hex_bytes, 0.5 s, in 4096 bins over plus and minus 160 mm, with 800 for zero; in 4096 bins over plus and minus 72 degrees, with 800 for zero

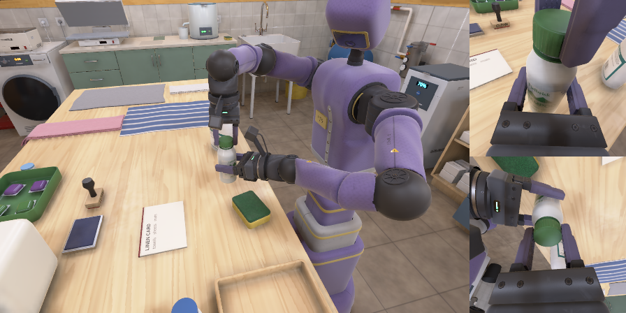R -26 312 528, 1 100 1, -100 1 1, 34. L -30 382 530, -89 18 42, 43 0 90, 47. Camera 493, -1 57 82, 100 1 0

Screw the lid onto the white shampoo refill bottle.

8008008007FC7FB8003E38017FD803800800800732
